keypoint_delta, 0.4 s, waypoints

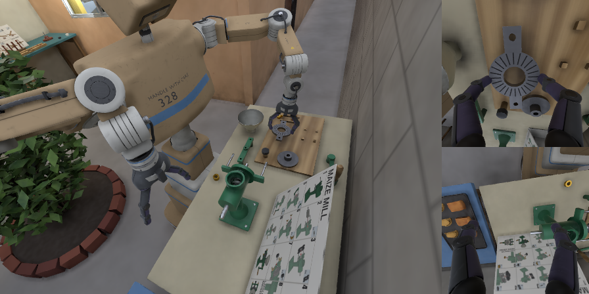R -204 455 277, 0 100 0, 58 0 81, 126, tips 0 -74 146, 0 74 147. L 192 687 734, -13 99 -5, 93 10 -36, 81, tips 0 48 146, 0 -50 147. Base. Camera 754, -10 72 69, 99 14 0

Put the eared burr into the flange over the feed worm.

R500500500t500500500i500500500 L505472486412495477444446428t500457489i500564476
